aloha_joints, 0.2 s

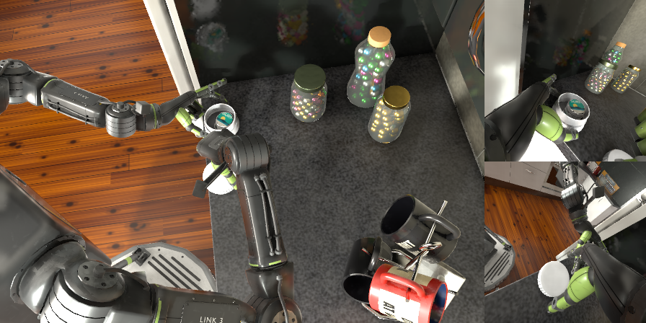R joints 36 42 -33 118 79 -86 -29, 387 -131 51, 0 -1 -100, 15 99 -1, 72, tips 15 -12 123, 15 105 124, 7 43 74, -10 40 66, -22 40 60. L joints 48 35 -82 112 -10 -47 137, 487 -31 22, 27 -80 -53, -96 -26 -8, 96, tips 14 -6 125, 27 -146 94, 4 -107 126, -10 -41 58, -21 -40 53. Torso joints 452. Camera 145 -502 942, 29 34 -90, 62 -78 -9
[0.838, 0.610, -1.427, 1.959, -0.168, -0.821, 2.399, 1.00, 0.014, -0.006, 0.125, 0.027, -0.146, 0.094, 0.004, -0.107, 0.126, -0.010, -0.041, 0.058, -0.021, -0.040, 0.053, 0.624, 0.726, -0.569, 2.056, 1.373, -1.498, -0.502, 0.75, 0.015, -0.012, 0.123, 0.015, 0.105, 0.124, 0.007, 0.043, 0.074, -0.010, 0.040, 0.066, -0.022, 0.040, 0.060, 0.452]

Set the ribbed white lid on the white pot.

[0.841, 0.598, -1.425, 1.953, -0.163, -0.827, 2.395, 1.00, 0.014, -0.006, 0.125, 0.027, -0.147, 0.094, 0.004, -0.107, 0.126, -0.010, -0.041, 0.059, -0.021, -0.040, 0.054, 0.591, 0.724, -0.582, 2.045, 1.346, -1.468, -0.527, 0.75, 0.015, -0.013, 0.123, 0.015, 0.106, 0.124, 0.007, 0.043, 0.074, -0.010, 0.040, 0.066, -0.021, 0.040, 0.060, 0.452]
